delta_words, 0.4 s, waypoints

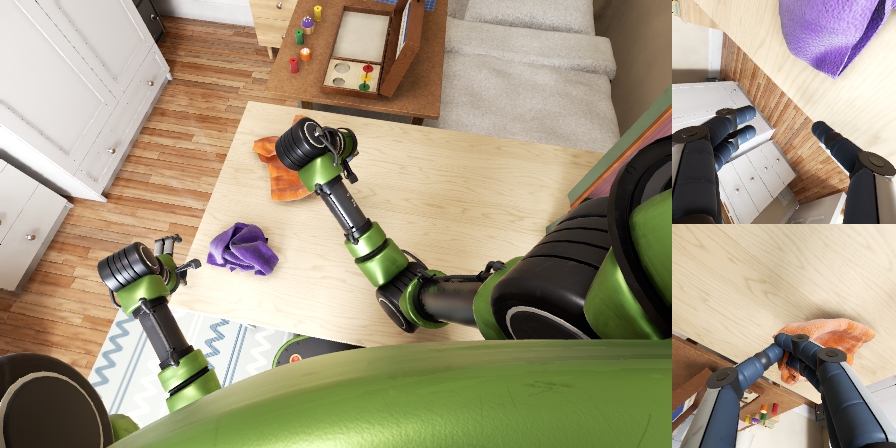R 9 676 460, 4 96 27, -86 17 -48, 0, tips 0 -9 145, 12 -1 146, -12 5 147. L -404 788 261, -17 74 65, 19 67 -72, 59, tips 0 38 145, 12 -37 146, -12 -37 146. Base. Head -15 66. Camera 850, 0 91 41, 100 0 0

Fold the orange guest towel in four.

R right 54 up 17 near 25 tipnear 2 ccw 1t500528482i500478487m500476487 L right 0 tipaway 0 open 1t500500500i500500500m500500500 B500499500
